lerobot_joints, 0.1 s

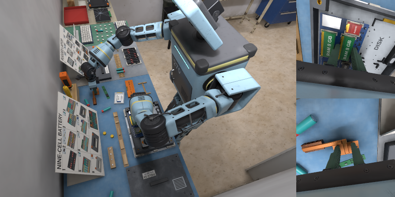R joints 87 27 -104 54 -89 66 28, 579 -272 32, 0 -2 -100, 1 -100 2, 28. L joints 99 14 -121 109 77 -60 9, 331 41 50, -1 -1 -100, -100 0 1, 29. Torso joints 503. Base. Camera 475 556 988, -21 -55 -81, -96 29 5
{"right_j1.pos": 87.1, "right_j2.pos": 26.8, "right_j3.pos": -104.1, "right_j4.pos": 54.0, "right_j5.pos": -89.2, "right_j6.pos": 66.5, "right_j7.pos": 28.4, "right_grip.pos": 25, "left_j1.pos": 98.5, "left_j2.pos": 14.1, "left_j3.pos": -121.4, "left_j4.pos": 108.6, "left_j5.pos": 76.6, "left_j6.pos": -60.2, "left_j7.pos": 8.6, "left_grip.pos": 26, "t1.pos": 502.9, "forward.pos": 0.0, "left.pos": 0.0, "turn_left.pos": 0.0}

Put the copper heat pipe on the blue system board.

{"right_j1.pos": 86.7, "right_j2.pos": 26.4, "right_j3.pos": -104.1, "right_j4.pos": 53.1, "right_j5.pos": -89.2, "right_j6.pos": 66.2, "right_j7.pos": 28.0, "right_grip.pos": 24, "left_j1.pos": 98.0, "left_j2.pos": 14.0, "left_j3.pos": -121.7, "left_j4.pos": 108.1, "left_j5.pos": 76.1, "left_j6.pos": -59.9, "left_j7.pos": 8.5, "left_grip.pos": 16, "t1.pos": 503.0, "forward.pos": -0.2, "left.pos": -0.1, "turn_left.pos": 0.0}
